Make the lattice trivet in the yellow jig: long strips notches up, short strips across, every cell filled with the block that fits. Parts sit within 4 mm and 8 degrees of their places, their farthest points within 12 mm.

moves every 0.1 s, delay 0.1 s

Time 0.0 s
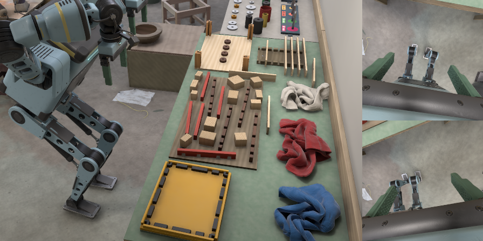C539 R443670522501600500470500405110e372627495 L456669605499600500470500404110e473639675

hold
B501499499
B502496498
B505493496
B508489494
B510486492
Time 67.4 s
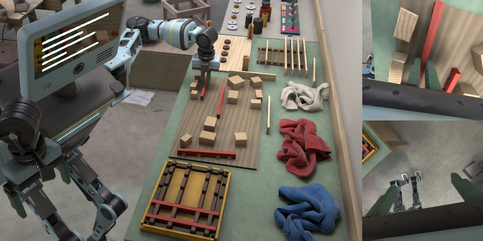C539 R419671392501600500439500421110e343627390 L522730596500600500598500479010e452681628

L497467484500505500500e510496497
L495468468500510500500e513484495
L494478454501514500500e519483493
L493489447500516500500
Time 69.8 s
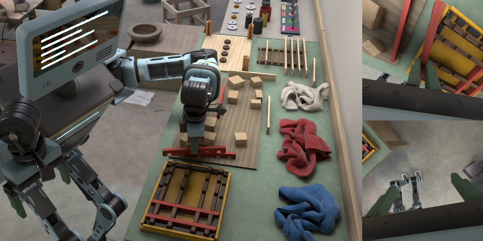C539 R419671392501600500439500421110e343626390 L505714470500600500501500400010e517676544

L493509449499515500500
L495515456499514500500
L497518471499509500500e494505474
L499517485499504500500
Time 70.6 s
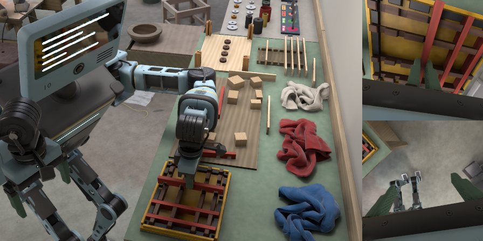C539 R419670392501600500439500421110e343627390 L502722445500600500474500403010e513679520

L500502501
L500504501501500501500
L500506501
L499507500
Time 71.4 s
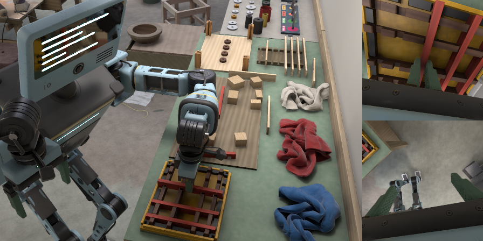C539 R419670392501600500439500421110e343627390 L502727445498600501474500403010e514682520

L501517500
L501516500
L500507500
L500502501
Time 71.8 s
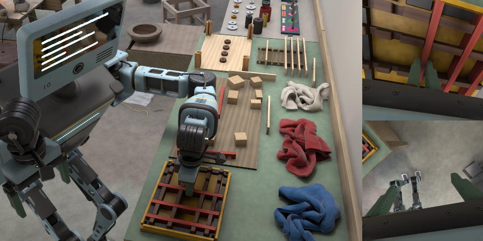C539 R419670392501600500439500421110e343627390 L502730445499600500474500403010e514684520

L500501501
hold
hold
L500501500500500500510
L501501500500500500507
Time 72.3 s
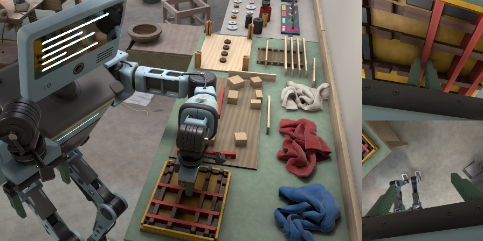C539 R419670392501600500439500421110e343627390 L502730445499600501474500403015e514684520

hold
L500499500
hold
hold
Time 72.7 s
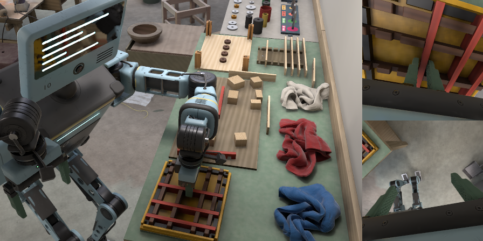C539 R419670392501600500439500421110e343627390 L502730445499600501474500403017e514684520

hold
L500496500
L500491500
L500484500
L501479503e499485500
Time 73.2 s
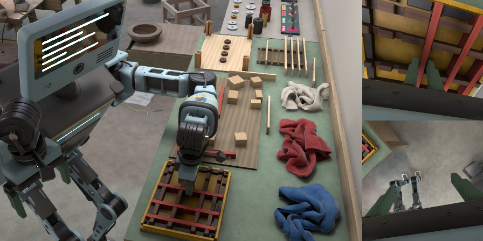C539 R419670392501600500439500421110e343627390 L502728445499600501474500403017e514683520

L506477519500498499500
L512479536500496499506
L517487548500496500500
L518493552500496500500
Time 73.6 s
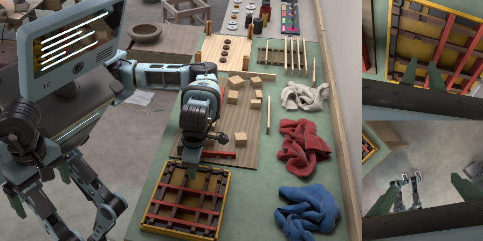C539 R419671392501600500439500421110e343626390 L507718458500600500478500402023e517678533

L518499553500495500500
L518502552500495500500e501504553
L517506549500495500500e497502551
L516509545500496500500e495506545
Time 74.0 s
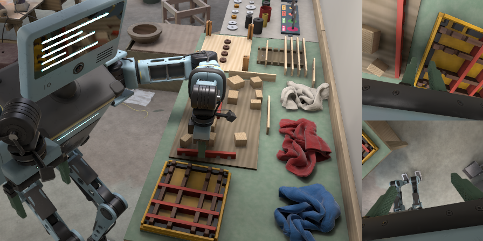C539 R419671392501600500439500421110e343627390 L514719480500600500486500401023e517680556

L511513532501497500500e495507533
L506515517
L503509506
hold
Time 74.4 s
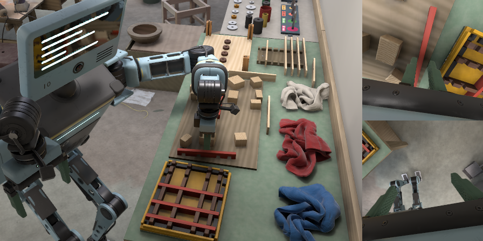C539 R419670392501600500439500421110e343626390 L517723490500600500488500401023e516682565

hold
hold
L499507500
L499514501
L500517501
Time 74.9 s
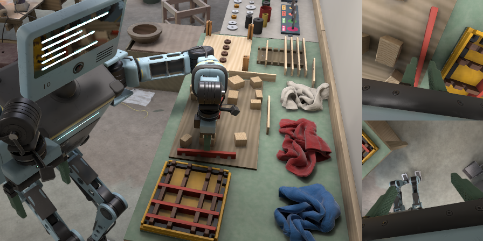C539 R419671392501600500439500421110e343626390 L517725490500600500488500401023e516683565

L501516500
L500513500
L500508500500500500477
L500504500
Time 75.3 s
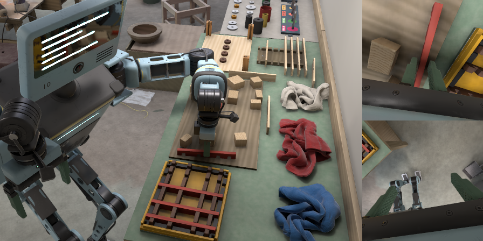C539 R419671392501600500439500421110e343626390 L517732490500600500488500401023e516686566

hold
hold
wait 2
L500496500
L500489500
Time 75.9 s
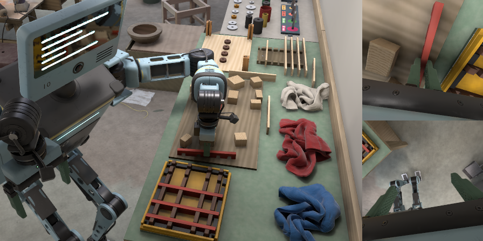C539 R419670392501600500439500421110e343626390 L517732490500600500488500401010e516686566

L500478500
L499469498
L495465488500502500500
L491468477500503500500e504482475
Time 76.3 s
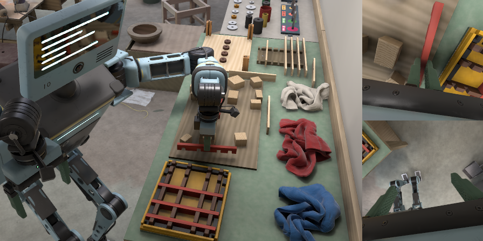C539 R419670392501600500439500421110e343626390 L517724490500600500488500401010e516683565

L487479465500504500500
L485489459500505500500
L484497455500506500500
L485503456500505500500
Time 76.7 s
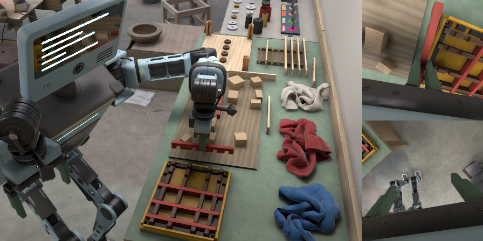C539 R419670392501600500439500421110e343627390 L512714476500600501482500402010e517678550

L486510462499504500500
L489515469499504500500
L494516481
L497514491e499502493
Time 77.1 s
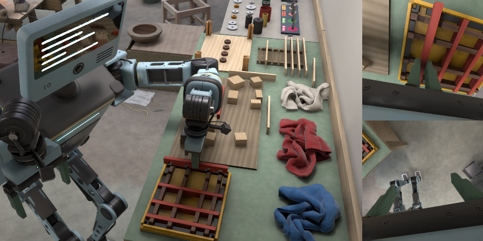C539 R419670392501600500439500421110e343627390 L506718460500600500476500403010e517679534

L499509498
hold
hold
hold
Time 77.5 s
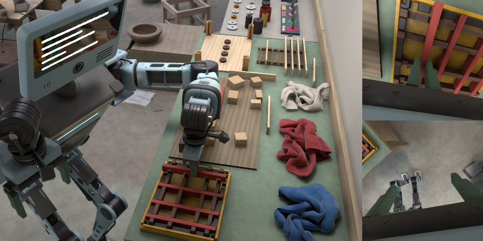C539 R419670392501600500439500421110e343626390 L505722457500600500475500403010e517680533

L500501500
L500503500500501500500
L500505500
L500507500
L500510500
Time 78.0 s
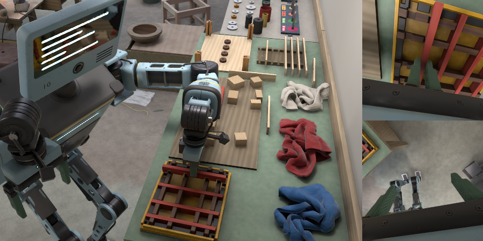C539 R419671392501600500439500421110e343626390 L505723457500600500474500403010e517680533

L500511500
L500512500
L500516500
L501518500
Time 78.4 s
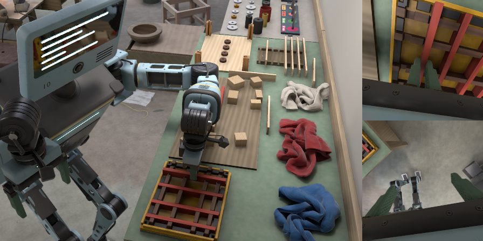C539 R419670392501600500439500421110e343626390 L505727457500600500474500403010e517683533

L501517500
L500506500
L499501501
L499500501
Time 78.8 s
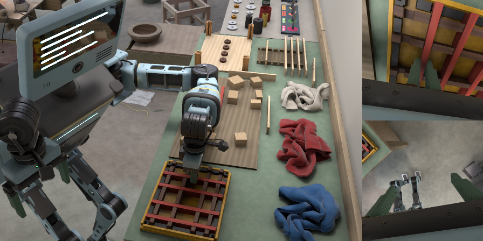C539 R419671392501600500439500421110e343626390 L506730457500600500474500403010e517684533

hold
L500500500
hold
L500500500500500501510
L500500500500500501507
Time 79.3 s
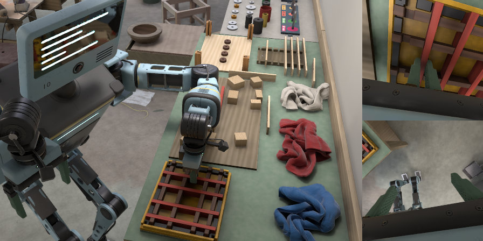C539 R419670392501600500439500421110e343626390 L505730458500600500474500403010e517684533

hold
L500500500500500500500
hold
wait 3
L500496500
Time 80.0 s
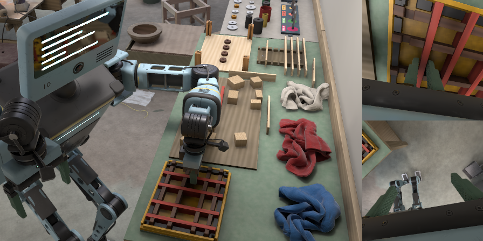C539 R419670392501600500439500421110e343626390 L505730458500600500474500403017e517684533

L500491500
L500484500
L501480503500499500500
L505478518500492500500
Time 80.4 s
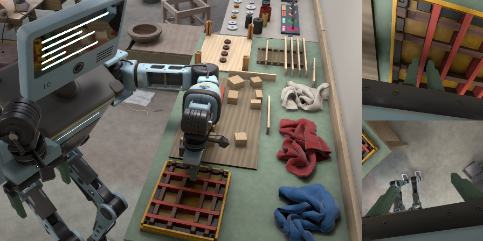C539 R419671392501600500439500421110e343626390 L506725458500600500474500403017e517683533

L509480535500485500503e503490534
L513486545500480500500e502491546
L514493550500478500500
L515497551500478500500
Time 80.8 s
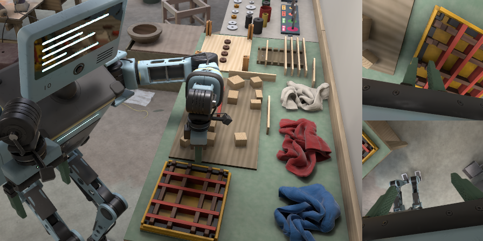C539 R419670392501600500439500421110e343627390 L510718473500600500497500400020e518679545

L515500551500478500500
L515500551501478501500
L514500551501478501500
L514500551500478500500
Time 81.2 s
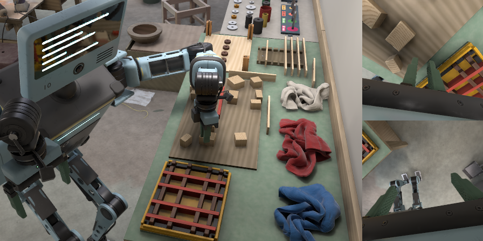C539 R419670392501600500439500421110e343627390 L516717495500600500530500405020e515680567

L514500551500478500500
L514501550500478500500
L515501550500478500500
L515500551500478500500
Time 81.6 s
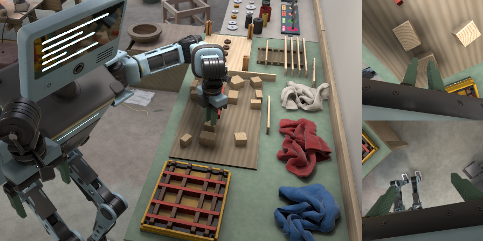C539 R419671392501600500439500421110e343627390 L523718517500600499560499420020e507683587

L514500551501478501500
L514500551501478501500
L515501551500477500500
L515502551500478500500
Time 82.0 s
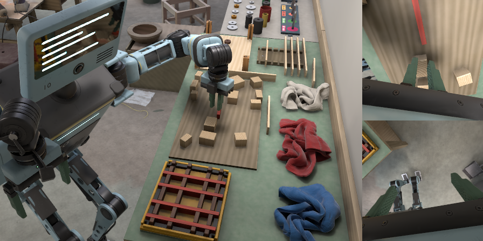C539 R419671392501600500439500421110e343627390 L529718539500600500583500444020e496684603

L514503550500479500500
L513506547500480500500
L512510540500482500500e482505515
L508513528501487500500
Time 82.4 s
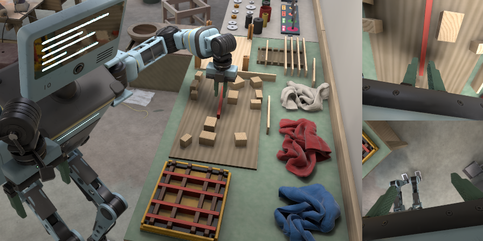C539 R419670392501600500439500421110e343627390 L535720560500600499596500472020e485685613

L505512515501493500500
L502507506
hold
L500501500
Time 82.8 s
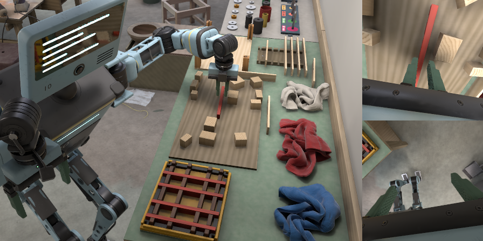C539 R419670392501600500439500421110e343627390 L537724566500600500598500481020e481686616

hold
L500501500
L499507500
L498513501
L499516501
L500516500
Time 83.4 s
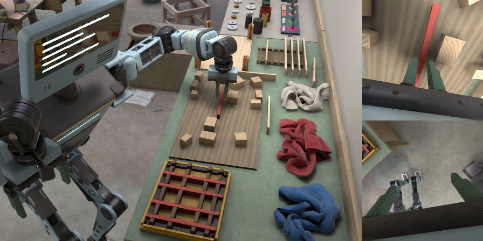C539 R419671392501600500439500421110e343627390 L536727566500600500598500481020e480686616

L500512500
L500507500500500500480
L500504500
hold
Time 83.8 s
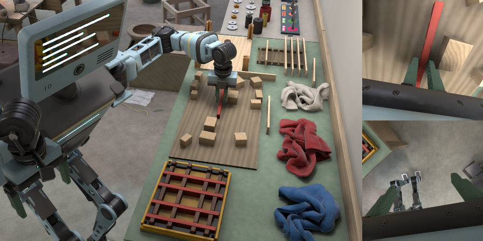C539 R419671392501600500439500421110e343627390 L536732566500600500598501481012e479686617

hold
L500497500
L500490500
L500478500
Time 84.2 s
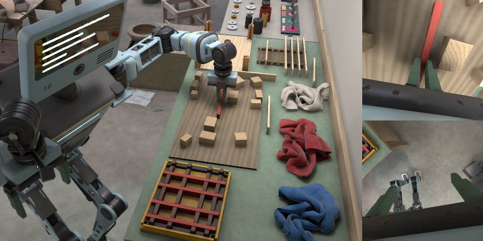C539 R419671392501600500439500421110e343627390 L536731566500600500598501481010e479686617

L499469498500501500500
L495466484500507500500
L491467469500515500500
L487477456500521500500
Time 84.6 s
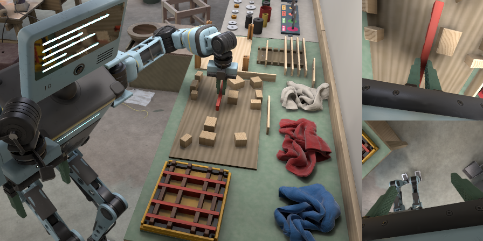C539 R419670392501600500439500421110e343627390 L535718562500600500597500474010e482686615

L486488450500523500500
L485495447500525500500e527495474
Re500498499 L485498446500526500500e527492473
L485500446500525500500
